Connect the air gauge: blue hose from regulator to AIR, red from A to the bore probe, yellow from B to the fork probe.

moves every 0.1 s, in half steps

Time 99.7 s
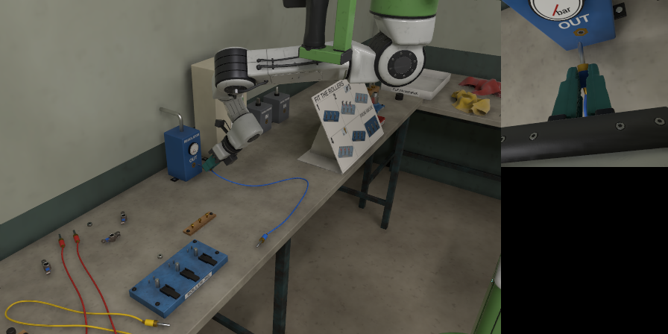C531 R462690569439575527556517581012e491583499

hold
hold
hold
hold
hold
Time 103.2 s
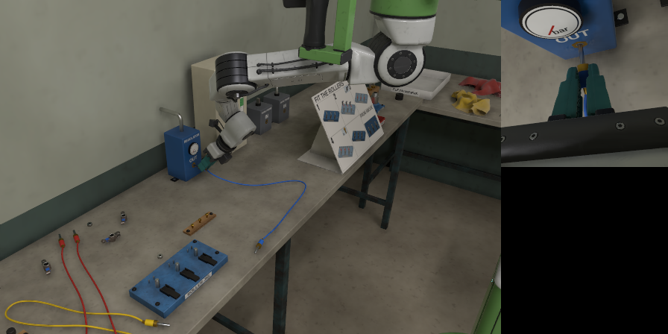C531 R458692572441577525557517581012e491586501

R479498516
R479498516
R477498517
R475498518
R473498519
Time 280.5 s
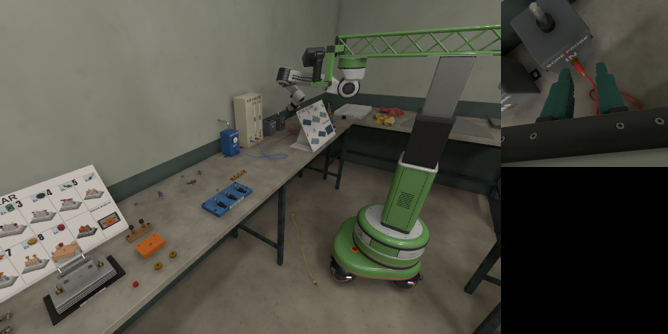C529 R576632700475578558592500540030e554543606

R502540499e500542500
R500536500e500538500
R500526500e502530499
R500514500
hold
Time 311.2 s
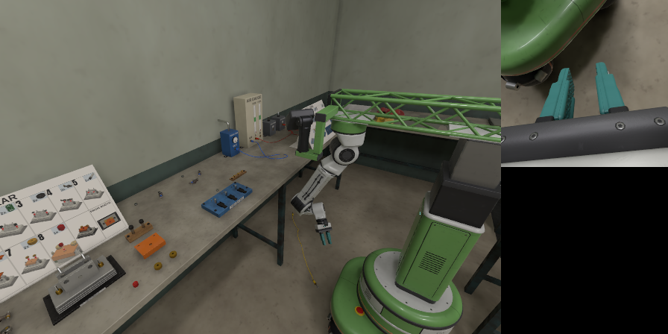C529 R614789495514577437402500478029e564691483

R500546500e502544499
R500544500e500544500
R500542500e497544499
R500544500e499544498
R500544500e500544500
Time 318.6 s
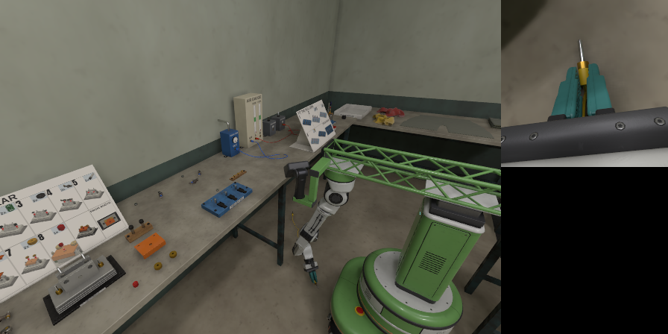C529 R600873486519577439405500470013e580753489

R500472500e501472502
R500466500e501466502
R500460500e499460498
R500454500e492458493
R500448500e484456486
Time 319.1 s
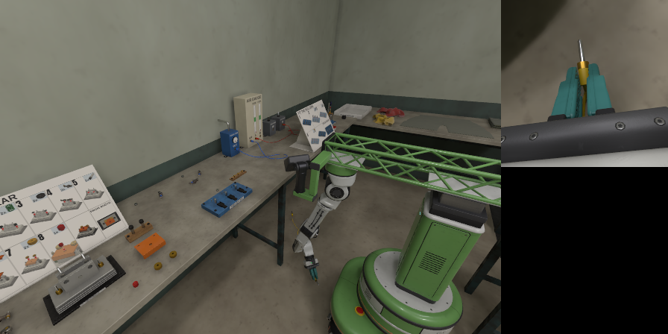C529 R600864486519577439405500470013e580744488

R500448500e485456485
R500450500e491456491
R500456500e500456500
R499458498e504458503
R499456498e499456498
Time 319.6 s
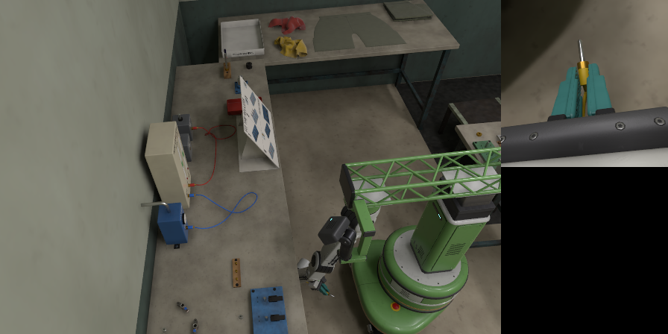C548 R580999487556577468451500413013e563921472

R500456500e500456500
R500456500e499456502
R500456500e499456502
R500458500e499456502
R500456500e501458498
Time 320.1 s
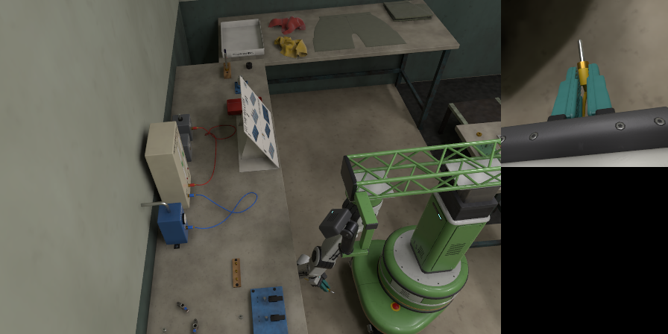C548 R580999487556577468451500413013e563909472

R500456500e501458498
R500458500e500458500
R500458500e499458502
R500458500e501458502
R500454500e501456496
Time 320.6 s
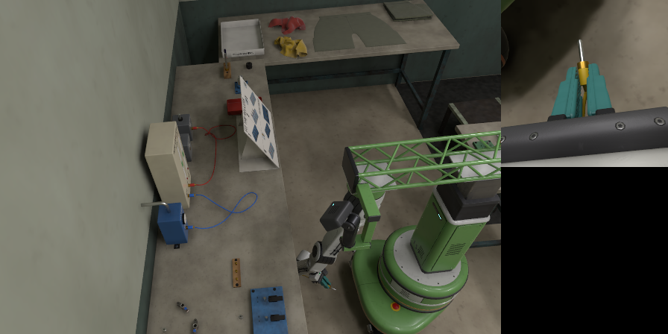C548 R579999487556577468451500413013e563898472

R500456500e501456498
R500456500e500456500
R500458500e500456506
R500454500e500456500
R500456500e500456500
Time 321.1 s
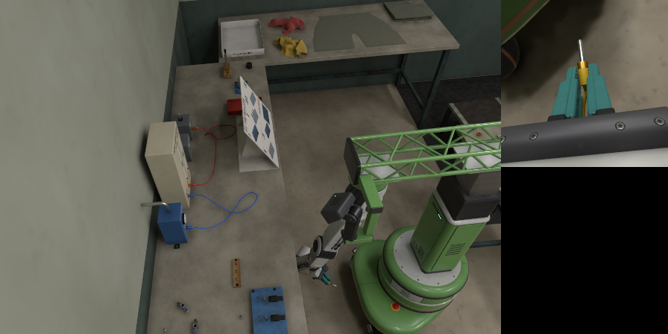C548 R580999487556577468451500413013e563887472

R500458500e499456502
R502456501e500456500
R500456500e500456500
R500456500e499456498
R500458500e499458502
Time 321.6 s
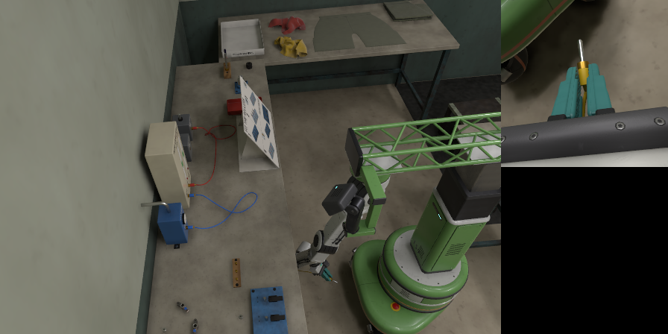C548 R580995487556577468451500413013e563876472

R500456500e500458500
R500456500e500456500
R500456500e500456500
R500458500e501456502
R501456498e500456500
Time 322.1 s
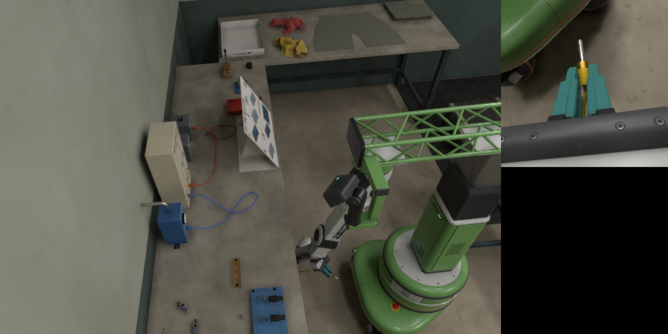C548 R580984487556577468451500413013e563865472

R500456500e500456500
R500456500e499456502
R500456500e500456500
R500456500e500456500
R500456500e500456500
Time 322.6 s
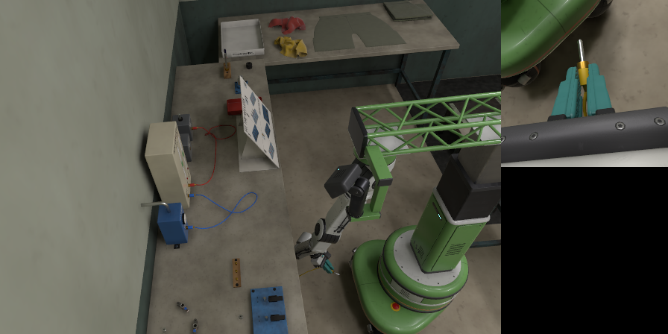C548 R580974487556577468451500413013e563853472

R500458500e501456504
R500464500e502458515
R500470500e502460525
R502476501e502470517
R502484501e501482504
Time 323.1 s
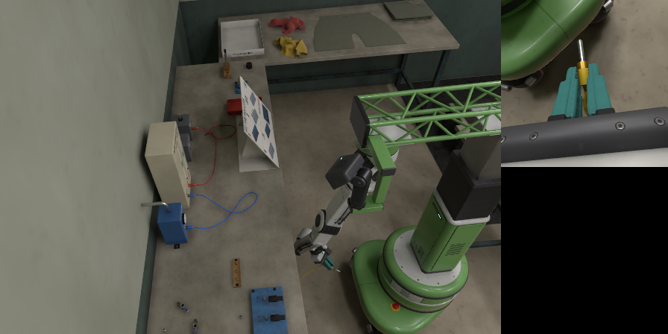C548 R580964487556577468451500413013e563843476

R500492500e501492498
hold
hold
hold
hold
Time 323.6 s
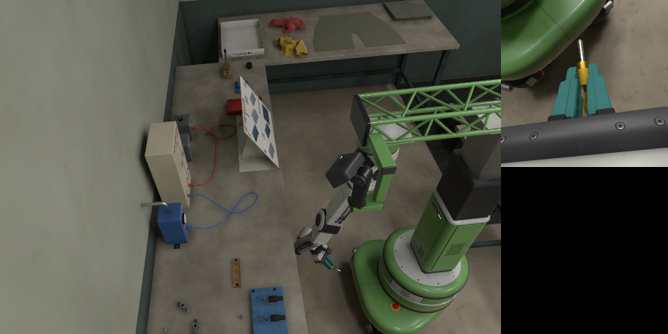C548 R580963487556577468451500413013e564842476

hold
hold
R499480510501508502500
R500458516503516505500
R503438519505522505500e470482426
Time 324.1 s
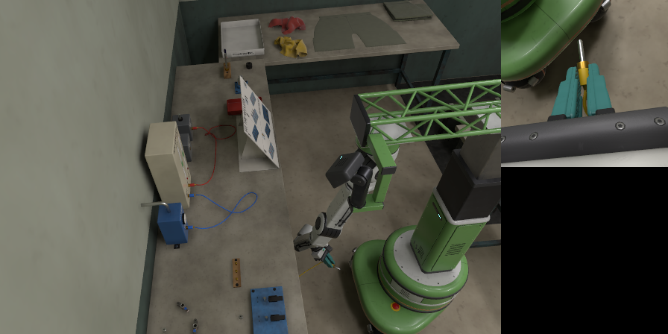C548 R579959489552578466446500416013e563841469

R506426522505526505500e456474439
R507414527506530508500
R508406531508534508500
R505400535508536508500
R505396536509538506500
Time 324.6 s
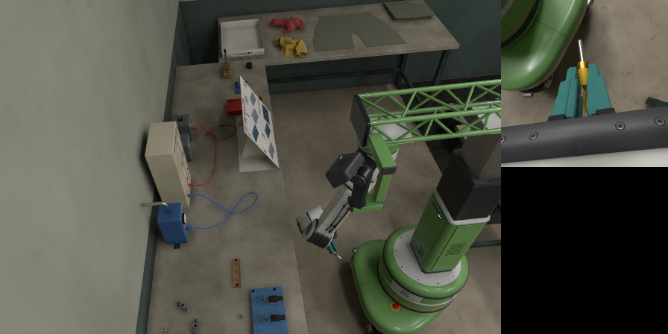C548 R581937496536584460425500433013e550834457

R499398535509538506500
R493400533511538507500
R485402533511540505500
R475404531510540503500
R466408526510538503500e442460522
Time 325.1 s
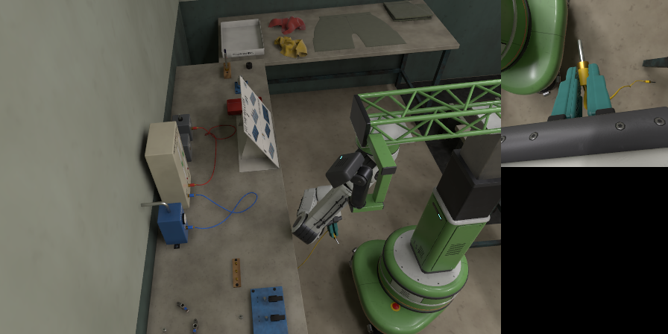C548 R579911504517590459407501463013e537826458

R459410522510538503500e431446527
R450412518510540501500e432440523
R440414515509540498500e437436512
R433418509509540498500
R430420508509538498500
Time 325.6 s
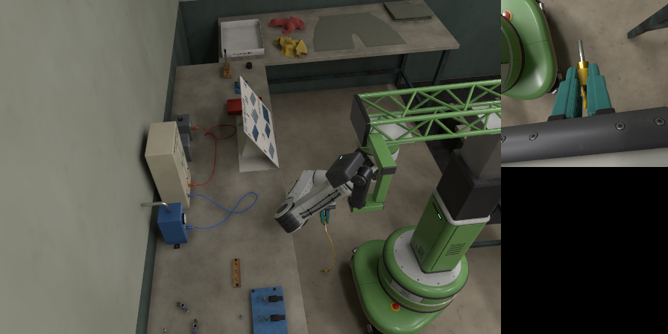C548 R565889508504593464400503497013e521811462

R428420506509538498500
R430420506507538496500
R438420508505540495500
R447422511505540497500
R457420514503540497500
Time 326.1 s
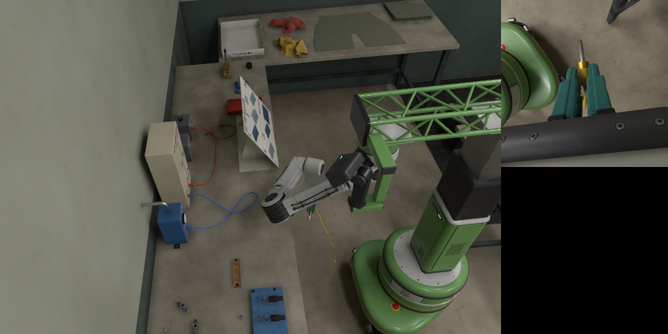C548 R549868510495595471405505532013e509790460

R466420518503538497500e471426515
R476418521502538499500
R486418523502540499500
R493418525501540498500
R501420529500540500500
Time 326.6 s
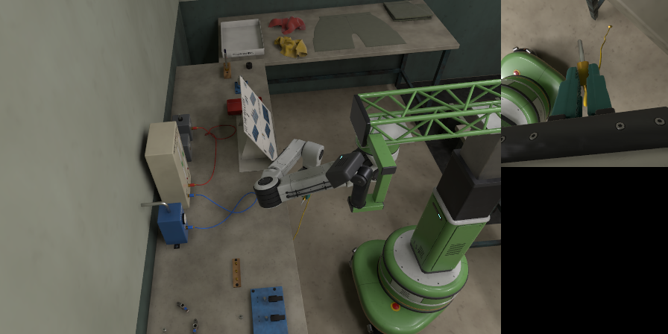C548 R543847515487596476423506563013e503773465

R508420531500540500500
R510418532500540500500
R510418532498538499500e492426554
R510418532498538501500
R512418532500540500500e502406548
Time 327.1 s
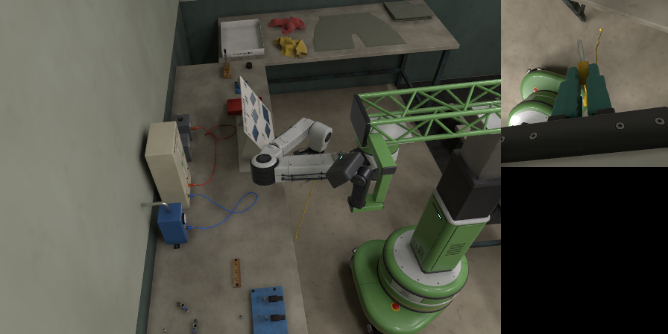C548 R545826523479596481450506586013e500756477

R513420530500540500500e503412536
R512418532500540500500e507426529
R512418532500540500500e510440523
R510418532500540500500
R508414531501538502500
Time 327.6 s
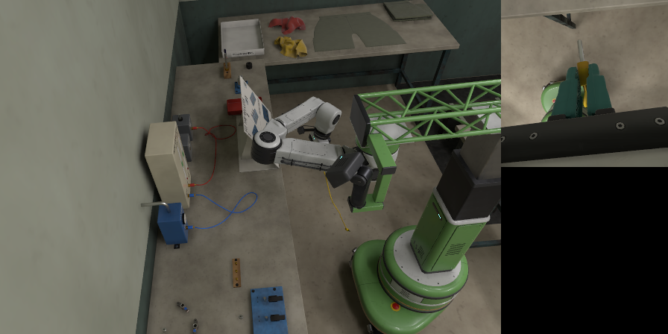C548 R549804532473596490484506599013e502737485

R505410528501538504500
R502404523502538509500
R495400519505538512500
R490394516509536515500e518440470
R484388512510534515500e518444457
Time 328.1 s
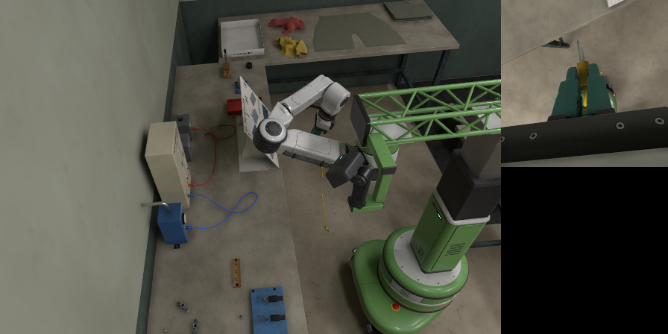C548 R548779537464593504518502598013e506722482

R481384508512532518500e516454448
R477384502516530519500e514468440
R473384499520526520500e513478435
R471384499522524520500e513484433
R471384499522524520500e523476419
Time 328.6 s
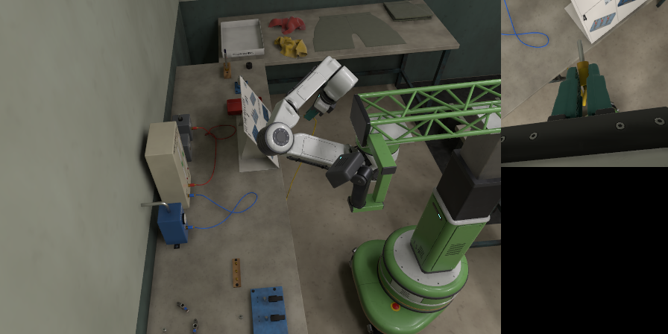C548 R543749538454584528544494590013e510714467

R473382499522524518500e523482421
R474380497523522516500e514498440
R473384499525522515500e506512454
R474388497526520513500e515504442
R478400498522518512500e518500449
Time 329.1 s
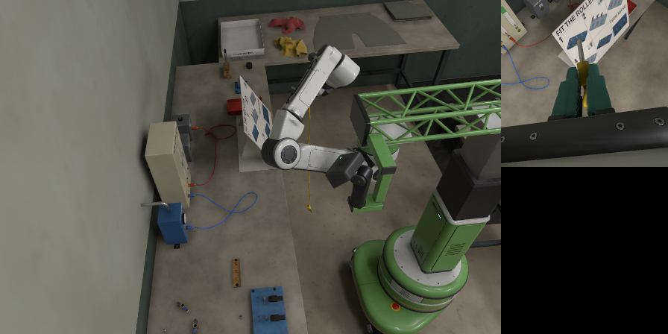C548 R536719538451569554562484577013e514712451

R484420498516514508500e508504471
R490448499511510505500e499508489
R494476500
hold
R499500502502500501500
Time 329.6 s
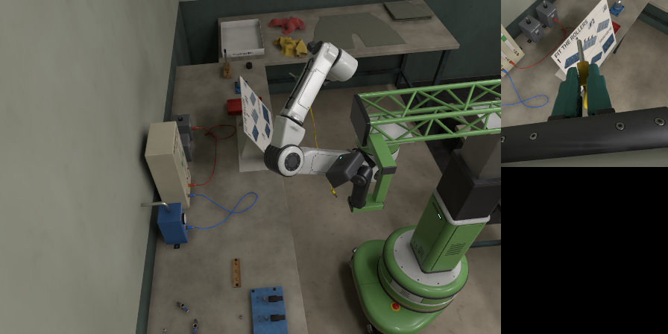C548 R534707537453562563569481570013e515713447

hold
hold
hold
hold
hold
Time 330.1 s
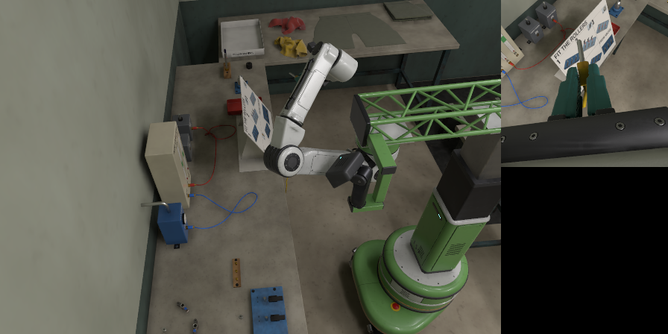C548 R534707537453561563569481570013e515713447

hold
hold
hold
hold
hold
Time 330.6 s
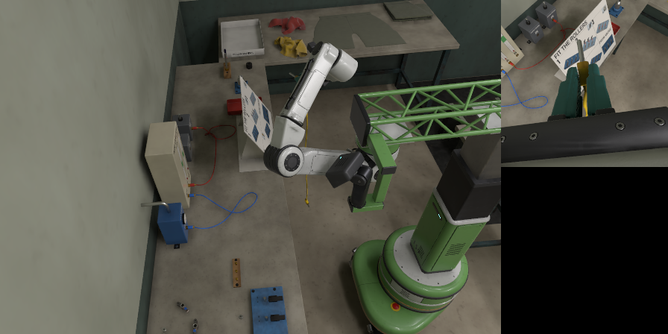C548 R534707537453562563569481570013e515713447

hold
hold
hold
hold
hold
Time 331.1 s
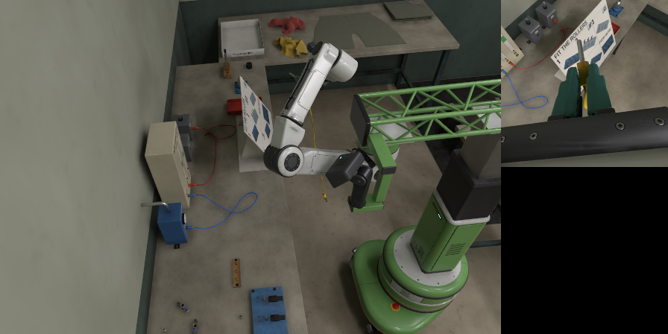C548 R534707537453562563569481570013e515713447

hold
hold
hold
hold
hold
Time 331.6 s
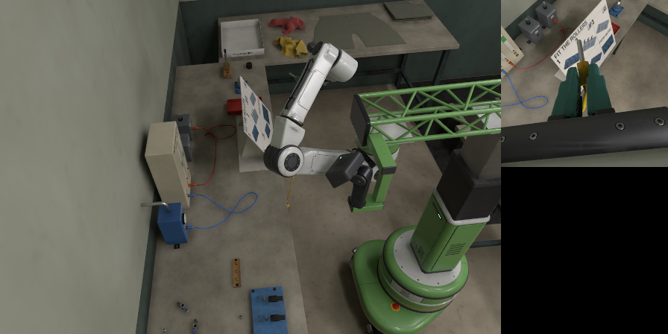C548 R534707537453562563569481570013e515713447

hold
hold
hold
hold
hold
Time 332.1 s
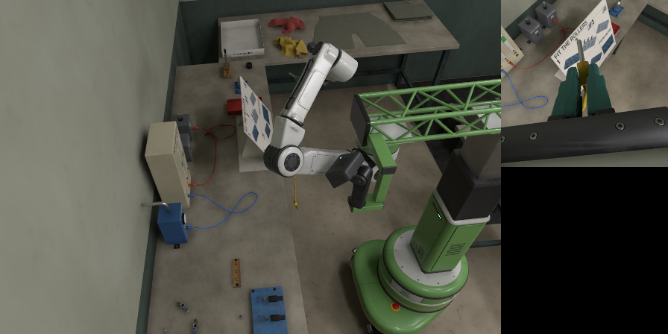C548 R534707537453562563569481570013e515713447

hold
hold
hold
hold
hold
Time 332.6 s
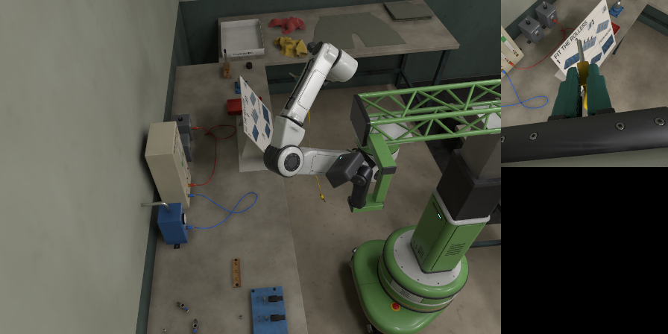C548 R534707537453562563569481570013e515713447

hold
hold
hold
hold
hold
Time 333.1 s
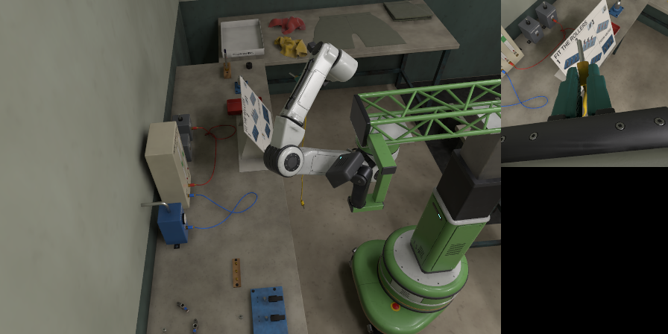C548 R534707537453562563569481570013e515713447

hold
hold
hold
hold
hold
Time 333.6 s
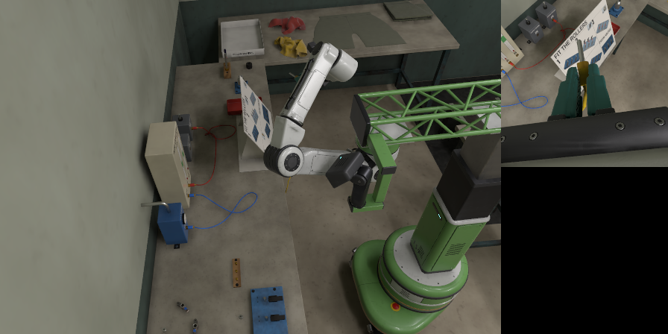C548 R534707537453562563569481570013e515713447

hold
hold
hold
hold
hold
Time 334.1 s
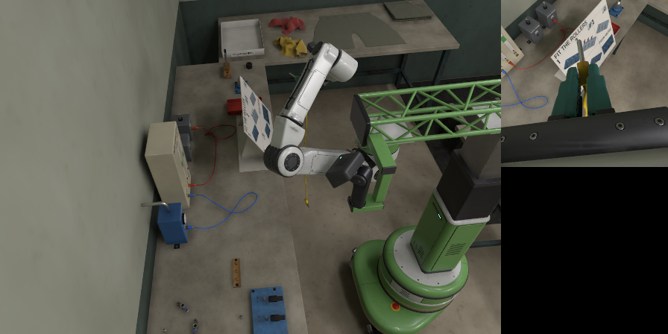C548 R534707537453562563569481570013e515713447

hold
hold
hold
hold
hold
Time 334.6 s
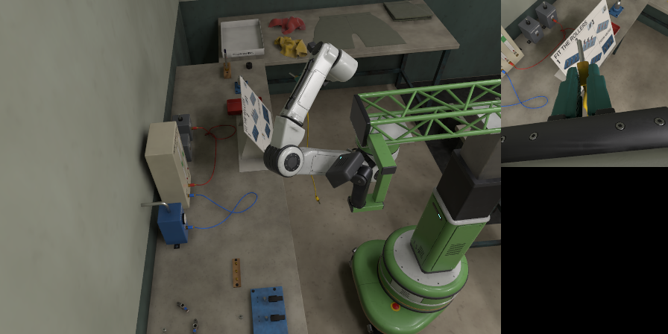C548 R534707537453562563569481570013e515713447

hold
hold
hold
hold
hold
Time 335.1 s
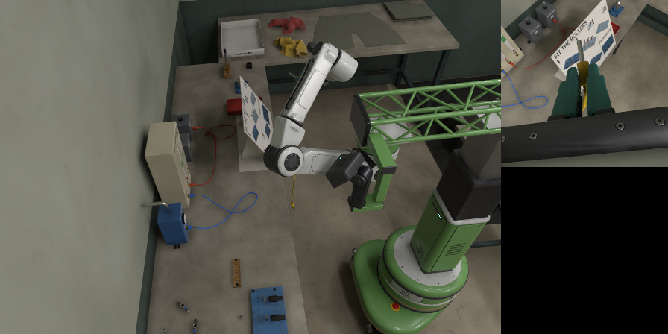C548 R534707537453562563569481570013e515713447

hold
hold
hold
hold
hold
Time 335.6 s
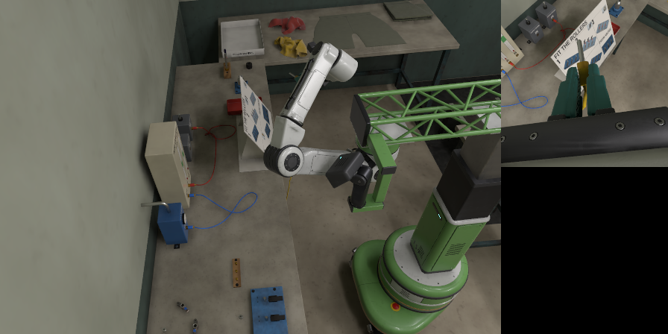C548 R534707537453562563569481570013e515713447

hold
hold
hold
hold
hold
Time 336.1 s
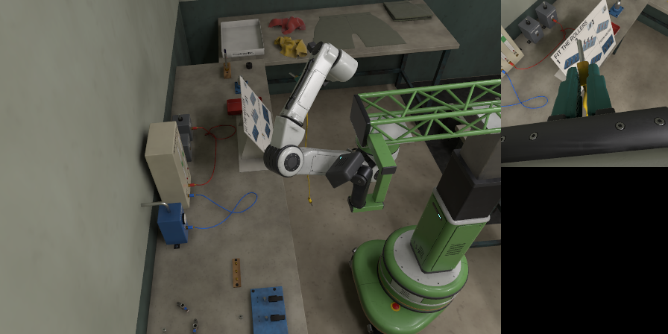C548 R534707537453562563569481570013e515713447

hold
hold
hold
hold
hold
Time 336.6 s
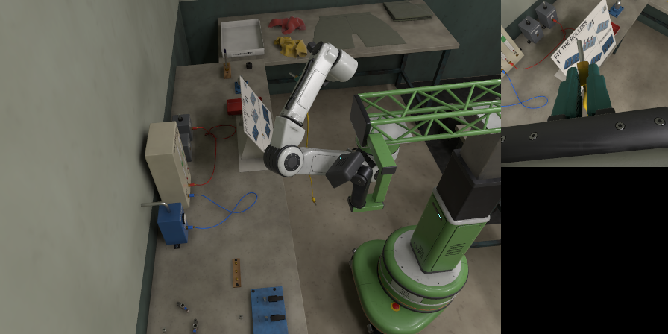C548 R534707537453562563569481570013e515713447

hold
hold
hold
hold
hold
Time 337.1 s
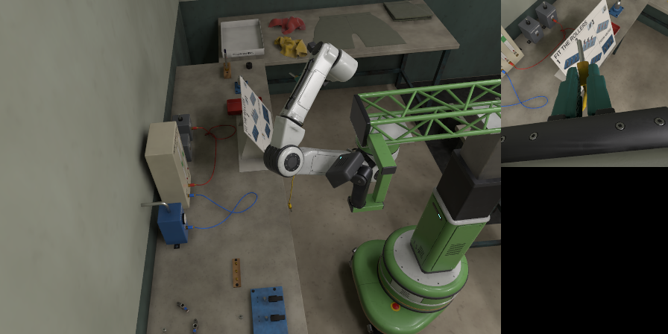C548 R534707537453562563569481570013e515713447

hold
hold
hold
hold
hold
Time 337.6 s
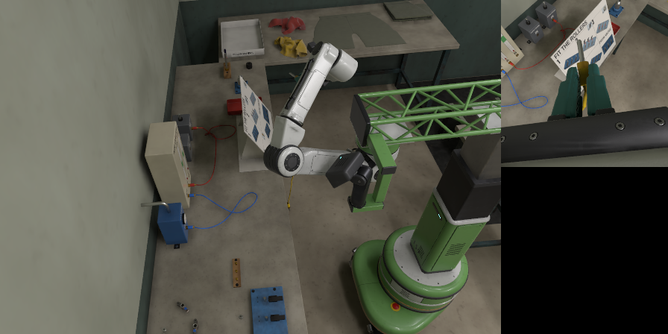C548 R534707537453562563569481570013e515713447

hold
hold
hold
hold
hold
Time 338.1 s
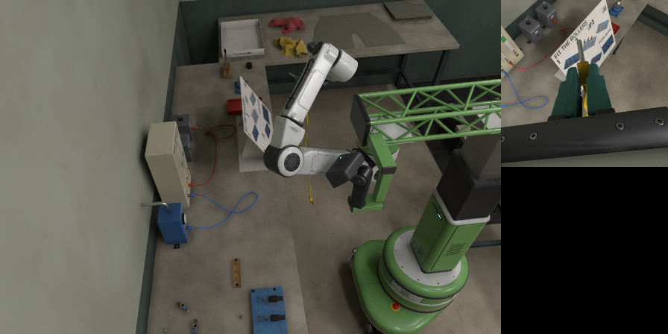C548 R534707537453562563569481570013e515713447

hold
hold
hold
hold
hold
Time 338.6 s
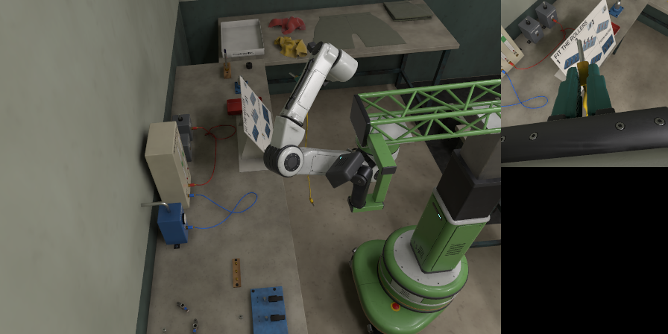C548 R534707537453562563569481570013e515713447

hold
hold
hold
hold
hold
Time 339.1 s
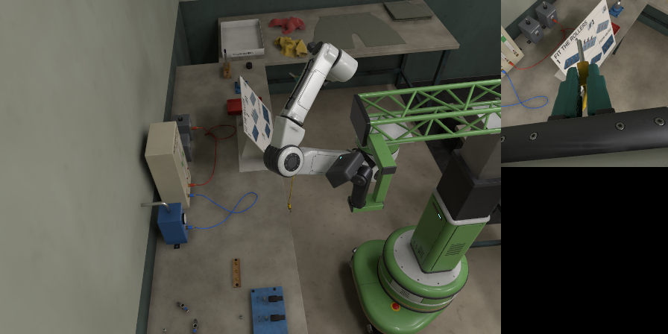C548 R534707537453562563569481570013e515713447

hold
hold
hold
hold
hold
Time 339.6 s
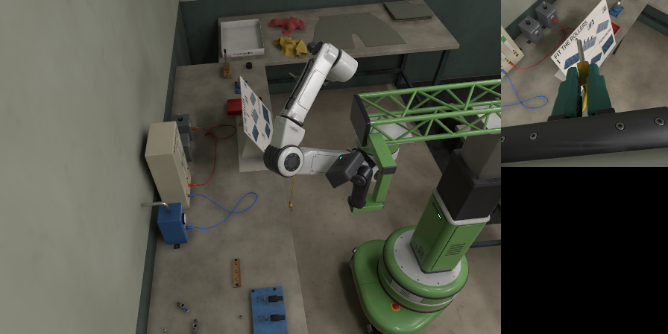C548 R534707537453562563569481570013e515713447

hold
hold
hold
hold
hold
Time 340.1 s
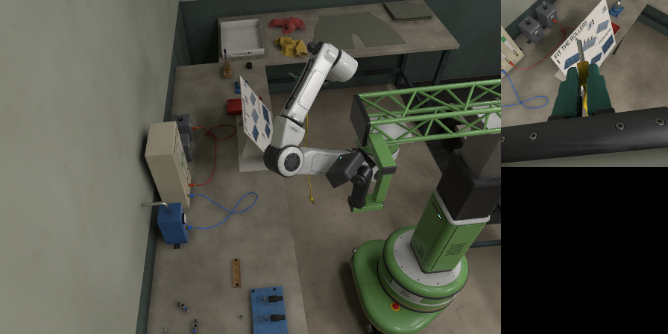C548 R534707537453562563569481570013e515713447

R489480495503502503500
R475462491509504504500
R464450488515508506500
R462444488516508508500
R460442485516508508500
